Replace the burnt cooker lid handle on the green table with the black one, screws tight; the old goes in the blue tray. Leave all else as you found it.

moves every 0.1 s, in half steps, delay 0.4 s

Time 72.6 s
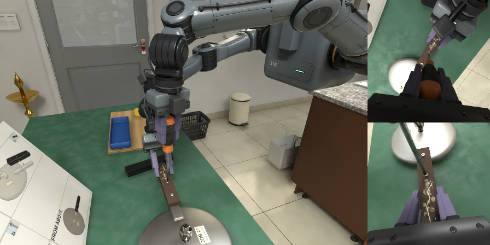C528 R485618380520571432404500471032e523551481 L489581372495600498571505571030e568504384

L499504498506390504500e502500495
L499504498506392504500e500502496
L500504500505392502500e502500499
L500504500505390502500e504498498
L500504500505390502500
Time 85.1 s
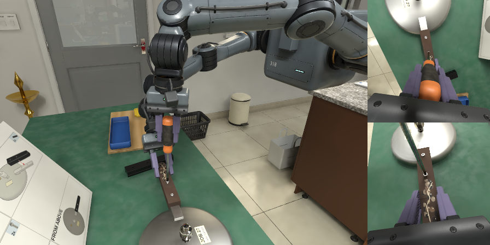C528 R485618380521571432404500471032e523551481 L489581371496600498401495487030e567507383

L500504500505390502500e506496495
L501504502505392502500e504500494
L501504502504392503500e504500494
L500504500505390502500e503500496
L500504500505390502500e501504497
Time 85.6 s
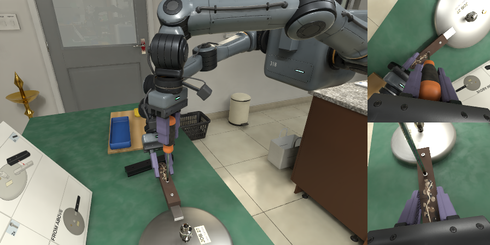C528 R485618380521571432404500471032e523551481 L490581372495600499462497408030e567507383

L500504500505390502500e499506498
L500504500505398502500
L500504500503438501500
L500504500501478502500
hold
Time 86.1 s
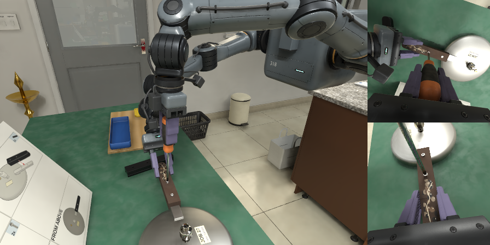C528 R485618380521571432404500471032e523551481 L490581372495600498561502420030e567507383

hold
L500496500500506500500
L501490502499520498500
L500490500497554499500
L500494500496588500500e509476500
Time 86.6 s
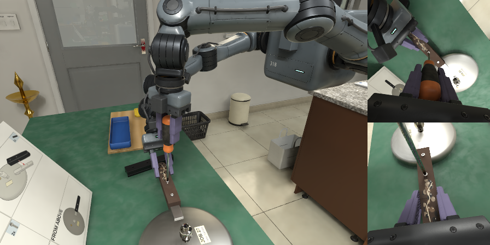C528 R485618380521571432404500471032e523551481 L490581372495600498580503440030e567509382

L501498497495604498500
L499500498495606498500
L500500500495604498500
L500498500495606498500e506486504
L499498498495606498500e503496501
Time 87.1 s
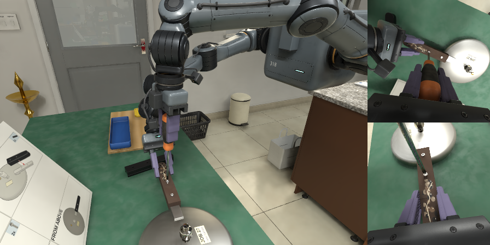C528 R485618380521571432404500471032e523551481 L490579372495600498531500405030e568504383

L499500498495606498500e500502500
L500500500495606498500e500500500
L498500501495606498500e498502501
L498498501495606498500e498502501
L498500501495606498500e498502501
